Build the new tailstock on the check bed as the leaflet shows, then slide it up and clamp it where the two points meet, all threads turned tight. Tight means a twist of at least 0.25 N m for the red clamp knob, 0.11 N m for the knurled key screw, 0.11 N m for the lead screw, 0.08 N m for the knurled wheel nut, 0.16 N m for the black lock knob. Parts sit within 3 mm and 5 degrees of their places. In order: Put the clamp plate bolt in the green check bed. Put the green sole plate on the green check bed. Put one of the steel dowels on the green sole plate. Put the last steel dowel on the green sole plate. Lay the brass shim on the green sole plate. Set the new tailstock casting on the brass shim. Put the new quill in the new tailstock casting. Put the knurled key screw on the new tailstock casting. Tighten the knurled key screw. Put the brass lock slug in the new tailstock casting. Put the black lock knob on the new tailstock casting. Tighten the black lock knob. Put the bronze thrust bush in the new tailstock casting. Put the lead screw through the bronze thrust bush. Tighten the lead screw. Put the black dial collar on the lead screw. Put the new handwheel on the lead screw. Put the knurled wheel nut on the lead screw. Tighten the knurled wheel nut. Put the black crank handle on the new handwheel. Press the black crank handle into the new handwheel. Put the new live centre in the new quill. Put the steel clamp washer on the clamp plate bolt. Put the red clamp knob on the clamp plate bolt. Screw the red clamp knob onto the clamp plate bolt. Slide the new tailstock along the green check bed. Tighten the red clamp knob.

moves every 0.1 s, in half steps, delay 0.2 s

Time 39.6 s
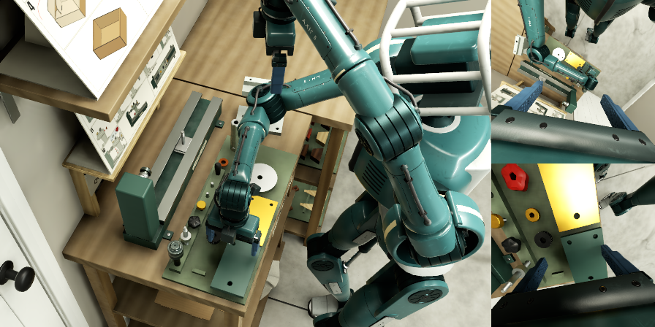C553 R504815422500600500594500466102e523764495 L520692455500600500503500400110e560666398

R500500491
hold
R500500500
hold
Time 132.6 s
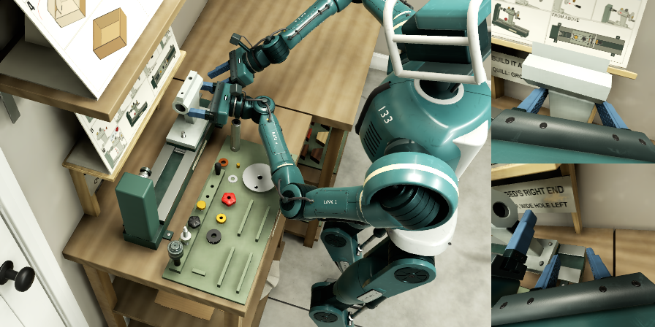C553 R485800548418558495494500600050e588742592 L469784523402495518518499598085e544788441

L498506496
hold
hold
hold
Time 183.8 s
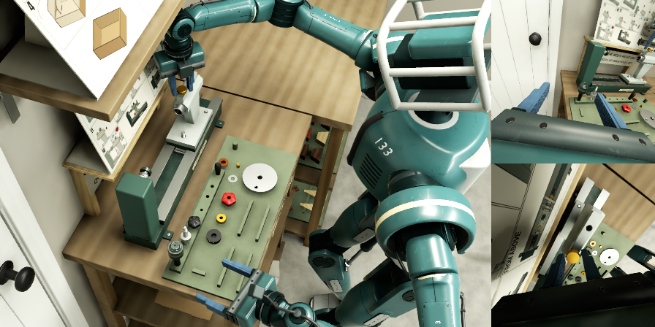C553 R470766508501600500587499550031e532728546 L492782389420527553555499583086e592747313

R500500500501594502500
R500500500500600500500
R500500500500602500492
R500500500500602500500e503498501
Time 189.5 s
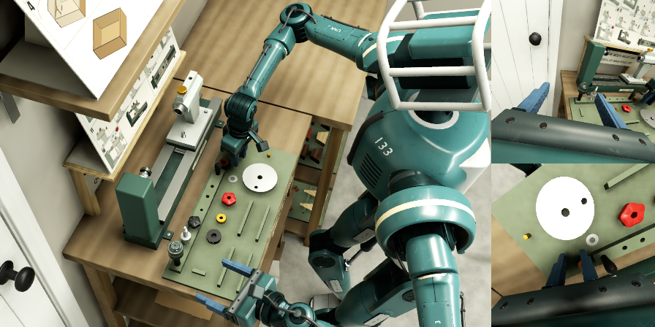C553 R507820495500600501444501417025e545750558 L492782389420527553555499583086e592747313

hold
R543498518
R584496537
R601500545
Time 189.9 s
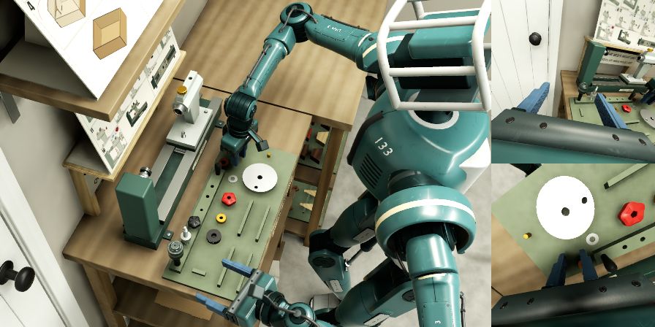C553 R508820495500600501444501417025e545750559 L492782389420527553555499583086e592747313

R594506539
R556506523499500498500
R518502507
hold
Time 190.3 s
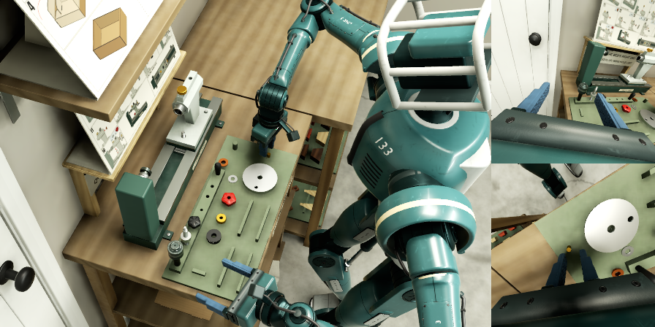C553 R528820504500600501444500417025e559749570 L492782389420526554555499583086e592747313

hold
hold
hold
R500508500
R500516500
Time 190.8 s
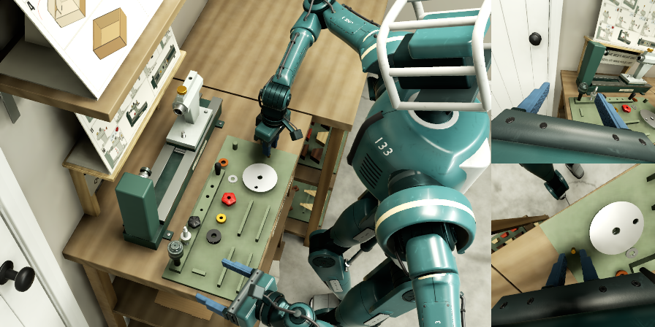C553 R529820505500600500444500417025e561748571 L492782389420527553555499583086e592747313

R500520500500498500500
R500518500
R498516501
R498516501
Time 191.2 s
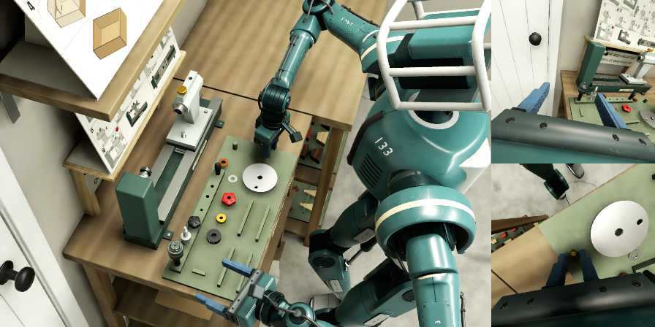C553 R529823505500600500444501417025e561750570 L492782389420527553555499583086e592747313

R500510500
hold
R500500500
R500500500500500500474
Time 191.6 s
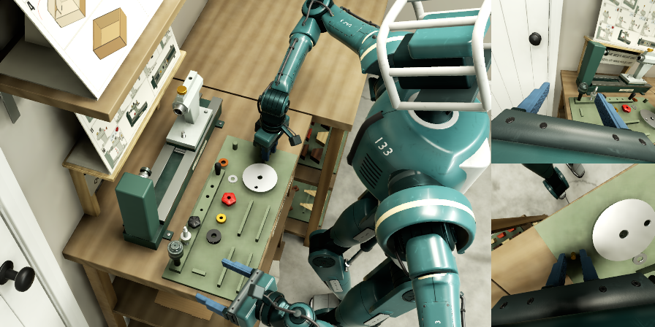C553 R529826505500600500444501417025e560751570 L492782389420527553555499583086e592747313

hold
hold
hold
hold
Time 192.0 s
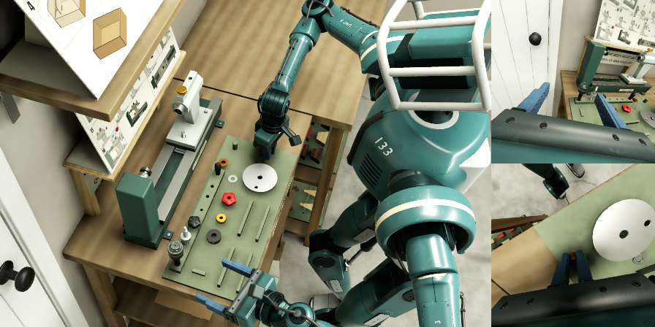C553 R529826505500600500444501417010e560751570 L492782389420527553555499583086e592747313

hold
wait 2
R500488500e496488502
R498474501
R495454502500498500500
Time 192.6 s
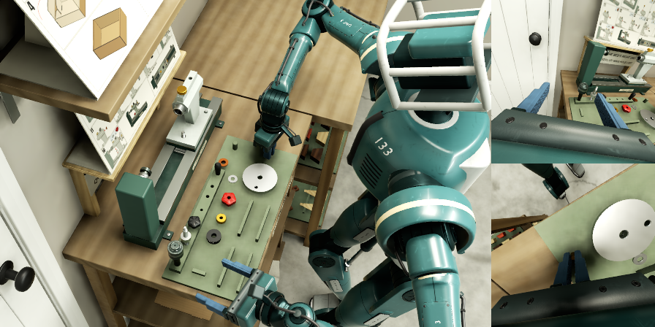C553 R529826505500600500444501417008e560751570 L492782389420527553555499583086e592747313

R487438506500496500500
R469424509500492500500
R452416515500490500500
R439416521502490499500
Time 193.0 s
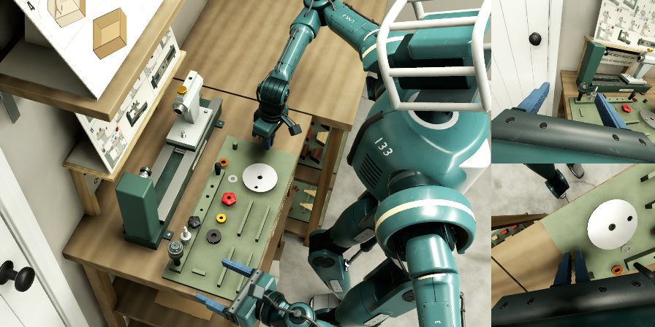C553 R526814505500600500446500416008e561746571 L492782389420527553555499583086e592747313

R434420523502488499500
R433420521500488500500
R434420519500488500500e475464487
R432418519500488500500e474468485
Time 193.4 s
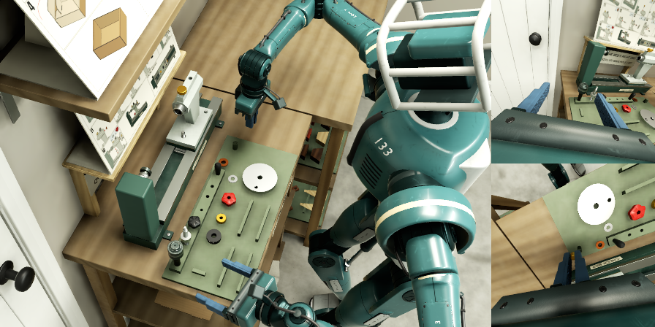C553 R513796510500600500454501411008e558740571 L492782389420527553555499583086e592747313

R432420519500490500500e471472480
R428424521501490502500e467470475
R423430524501490502500
R416440527501492502500
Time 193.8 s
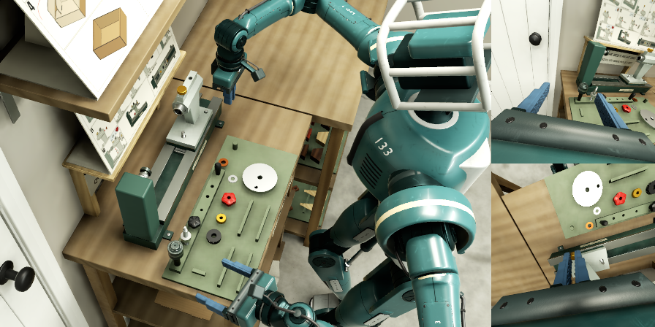C553 R498778514501600500462500408008e552733567 L492782389420527553555499583086e592747313

R413452526501494502500
R427470522501496502500
R445486518503496501500
R470496511
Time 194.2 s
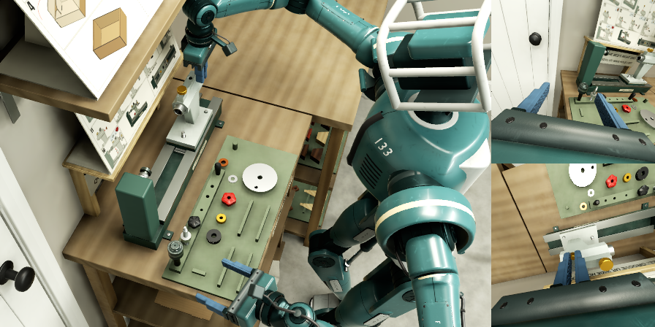C553 R479765520501600500467500405008e543727559 L492782389420527553555499583086e592747313

hold
hold
hold
hold
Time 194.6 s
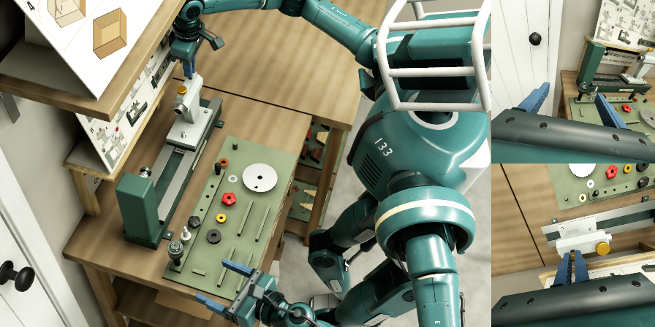C553 R474764522500600501469501405008e539726555 L492782389420527553555499583086e592747313

hold
hold
R500502500
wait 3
R499502498
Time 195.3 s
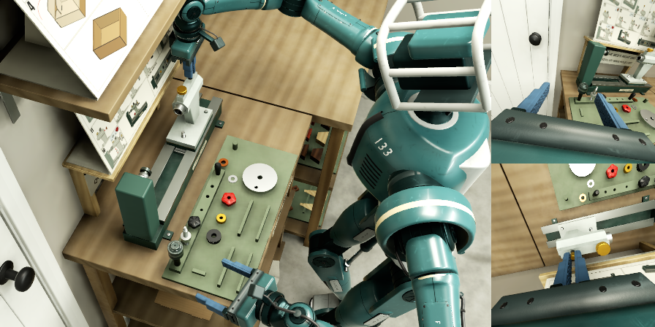C553 R474764522500600501469501405008e539726555 L492782389420527553555499583086e592747313

R499506498497500499500
R500510500
R499512503
R500512500
R500510500499500498500
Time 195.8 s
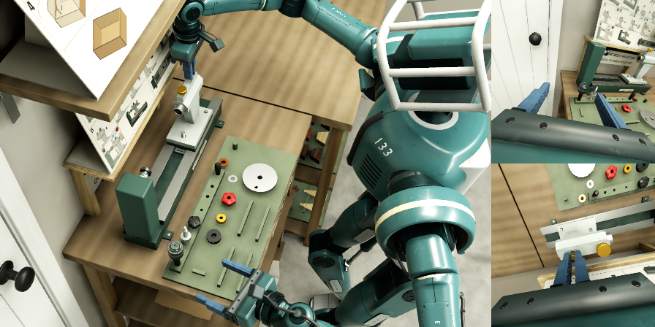C553 R474766522501600500469500405008e539727555 L492782389420527553555499583086e592747313

hold
hold
hold
hold
